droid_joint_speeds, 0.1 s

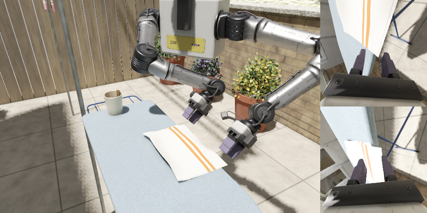R joints 74 -24 -118 91 54 -110 63, 329 150 919, 60 -38 -70, -59 38 -71, 38. L joints 77 77 -116 113 35 -14 132, 465 364 920, 60 -38 -70, -59 37 -71, 38. Torso joints 409. Base. Camera 1119 500 1444, -74 -47 -48, -53 85 -2

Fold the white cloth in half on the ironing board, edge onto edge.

[-0.28, 0.05, -0.09, -0.23, -0.38, -0.05, -0.19, 0.59, -0.62, -0.17, 0.48, -0.25, -0.63, 0.16, 0.48, 0.59, 0.014, 0.000, 0.000, 0.00]
